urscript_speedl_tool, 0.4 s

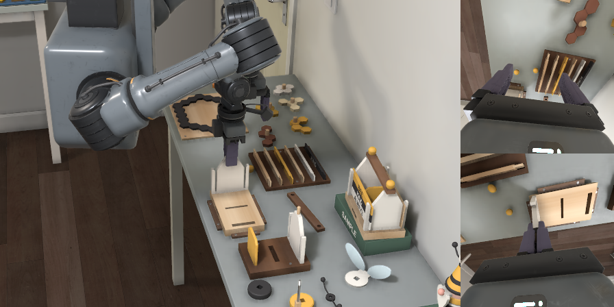R 20 1047 1629, 0 100 1, 24 1 -97, 8. L 60 1023 1802, 0 100 0, 97 0 25, 94. Base. Camera 1165, 1 53 85, 100 -2 0

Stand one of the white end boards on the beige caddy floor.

speedl(in_tool([0.000, 0.000, -0.005, 0.00, 0.00, 0.00]), a=5) # right
rq_move(174) # right
speedl(in_tool([0.000, 0.000, 0.000, 0.00, 0.00, 0.00]), a=5) # left
rq_move(0) # left
set_base([0.000, 0.000, 0.000])
